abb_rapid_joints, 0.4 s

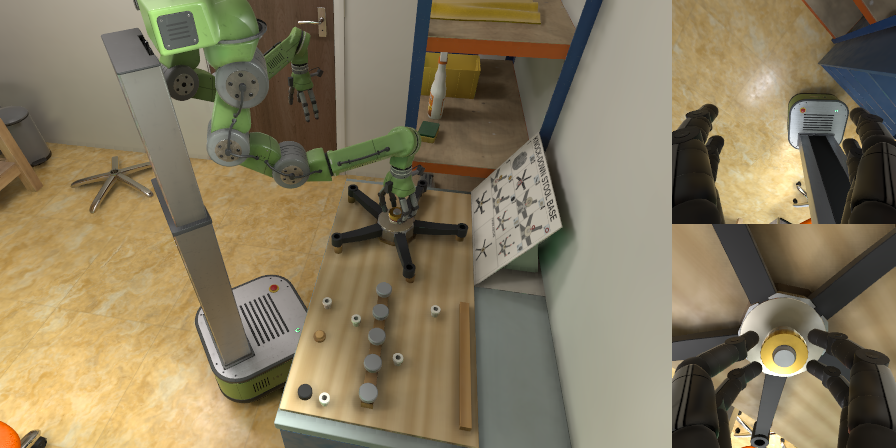R joints 19 -21 64 59 135 127 -162, 451 -323 93, 1 0 -100, 14 -99 1, 48, tips 18 -32 146, 18 32 147, -18 32 147, -18 -32 146. L joints 13 -34 81 62 124 142 -158, 427 275 164, 0 0 -100, 0 -100 0, 126, tips 18 74 147, 18 -74 147, -18 -74 147, -18 74 147. Torso joints 836. Base. Camera -169 -1098 991, 33 64 -70, 88 -48 -2
T_ROB_R: MoveAbsJ [18.6,-20.6,63.8,58.9,134.8,127.0,-161.5], vmax, fine, tool0;
T_ROB_R: g_MoveTo 48.0;
T_ROB_R: Set_thumb [18.1,-32.1,146.2];
T_ROB_R: Set_index [18.4,31.9,146.6];
T_ROB_R: Set_middle [-18.4,32.1,146.9];
T_ROB_R: Set_ring [-18.4,-32.2,146.1];
T_ROB_L: MoveAbsJ [12.7,-33.8,81.5,62.3,124.5,142.1,-158.2], vmax, fine, tool0;
T_ROB_L: g_MoveTo 126.1;
T_ROB_L: Set_thumb [18.4,74.0,146.6];
T_ROB_L: Set_index [18.4,-74.0,146.6];
T_ROB_L: Set_middle [-18.4,-74.0,146.6];
T_ROB_L: Set_ring [-18.4,74.1,146.5];
Set_torso [835.6];
Set_base [0.0,0.0,0.0];

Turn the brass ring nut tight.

T_ROB_R: MoveAbsJ [18.7,-20.5,64.0,58.8,134.6,127.4,-161.5], vmax, fine, tool0;
T_ROB_R: g_MoveTo 26.8;
T_ROB_R: Set_thumb [18.1,-19.7,146.4];
T_ROB_R: Set_index [18.4,19.4,146.6];
T_ROB_R: Set_middle [-18.4,18.6,146.9];
T_ROB_R: Set_ring [-18.4,-20.1,146.3];
T_ROB_L: Set_index [18.4,-74.1,146.5];
T_ROB_L: Set_middle [-18.4,-74.1,146.5];
